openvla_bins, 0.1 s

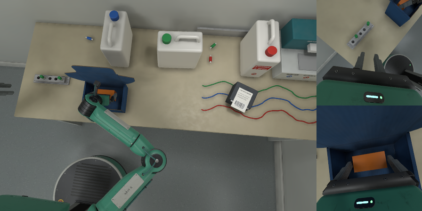R -290 -59 1038, 6 -30 95, 100 8 -4, 110. L -715 -77 923, 47 -4 88, 46 87 -20, 29. Base. Camera 1883, -2 -20 -98

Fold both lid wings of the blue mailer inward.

129 128 111 128 128 126 255 130 127 128 128 127 129 56 128 128 128
